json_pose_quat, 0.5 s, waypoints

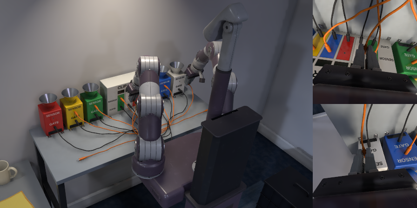R 538 -389 924, 41 0 -91, 0 100 0, 9. L 536 -14 923, 40 1 -91, 0 100 0, 10. Base. Camera -717 739 1907, 67 -48 -57, -55 -83 7
{"right": {"position": [0.538, -0.389, 0.924], "rotation": [0.209, 0.001, 0.978, -0.001], "gripper": 0.009}, "left": {"position": [0.536, -0.014, 0.923], "rotation": [0.207, -0.001, 0.978, 0.003], "gripper": 0.010}, "base": [0.000, 0.000, 0.000]}

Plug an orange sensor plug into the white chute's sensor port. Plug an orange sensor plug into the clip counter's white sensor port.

{"right": {"position": [0.559, -0.378, 0.911], "rotation": [0.206, 0.004, 0.978, 0.001], "gripper": 0.000}, "left": {"position": [0.556, -0.026, 0.911], "rotation": [0.204, -0.005, 0.979, 0.001], "gripper": 0.000}, "base": [0.000, 0.000, -0.001]}
